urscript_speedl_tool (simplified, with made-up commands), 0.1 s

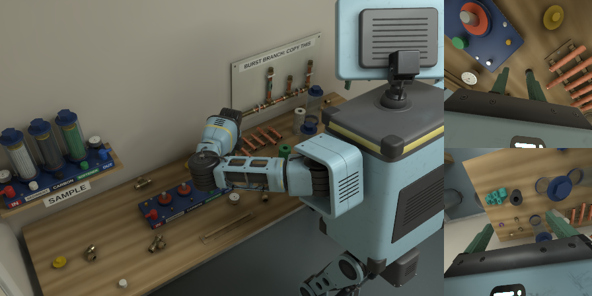R 532 918 1413, -1 100 0, -84 -1 -53, 110. L 8 1103 1157, -1 100 0, 39 1 92, 38. Base. Camera 1190, -1 67 75, 100 2 0

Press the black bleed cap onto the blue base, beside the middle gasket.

right: speedl(in_tool([0.000, 0.000, 0.000, 0.00, 0.00, 0.00]), a=5)
right: rq_move(0)
left: speedl(in_tool([-0.076, 0.111, 0.066, 0.03, 0.00, 0.21]), a=5)
left: rq_move(168)
set_base([0.000, 0.000, 0.00])
